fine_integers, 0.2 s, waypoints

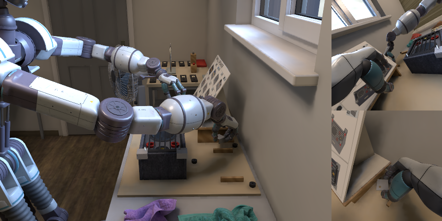R 885 152 921, -18 34 -92, 94 34 -6, 35, tips 22 30 153, 33 88 155, 9 83 154. L 680 356 1033, 32 -35 -88, -58 67 -47, 58, tips 22 -18 153, 34 -97 155, 9 -97 155. Base. Camera 657 -1186 1588, -2 93 -37, 100 1 -3
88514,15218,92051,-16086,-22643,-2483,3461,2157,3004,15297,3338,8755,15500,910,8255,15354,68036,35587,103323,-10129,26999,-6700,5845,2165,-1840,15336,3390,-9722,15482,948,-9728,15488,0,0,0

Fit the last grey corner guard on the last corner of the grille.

89032,14010,94752,-16233,-22503,-2576,1880,2283,3663,15182,3294,7996,15333,904,8186,15367,68009,35556,103279,-10064,27105,-6634,5890,2129,-1795,15337,3395,-9730,15482,945,-9730,15484,2,3,-2
